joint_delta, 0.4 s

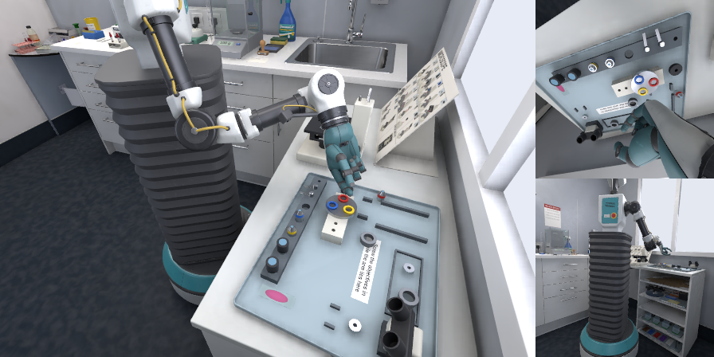R joints 7 26 99 -15 -94 -88, 382 -536 990, 3 -98 -21, 21 22 -95, 10, tips 16 29 123, 16 64 124, 6 43 73, -10 40 65, -21 39 59. Torso joints 449. Base. Camera 152 -935 1382, 11 76 -65, 99 -16 -3

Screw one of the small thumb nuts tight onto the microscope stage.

R454605495647559826511t499493501i499508502m500500502r500501500l500500501 B500500500
